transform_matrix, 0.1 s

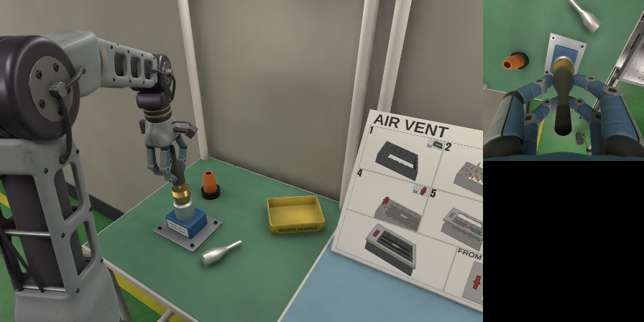R 704 199 194, 0 0 -100, -96 -28 -1, 26, tips 19 -21 146, 18 21 146, -18 5 141, -18 -6 141. Camera 241 -374 684, 66 50 -55, 57 -82 -6
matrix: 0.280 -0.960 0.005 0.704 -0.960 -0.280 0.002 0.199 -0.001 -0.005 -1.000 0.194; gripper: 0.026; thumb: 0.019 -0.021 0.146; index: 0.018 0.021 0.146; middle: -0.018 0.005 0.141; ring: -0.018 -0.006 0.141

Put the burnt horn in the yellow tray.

matrix: 0.137 -0.991 -0.001 0.709 -0.990 -0.137 0.040 0.191 -0.040 -0.004 -0.999 0.222; gripper: 0.011; thumb: 0.019 -0.002 0.138; index: 0.018 -0.005 0.135; middle: -0.018 -0.004 0.137; ring: -0.018 0.004 0.137
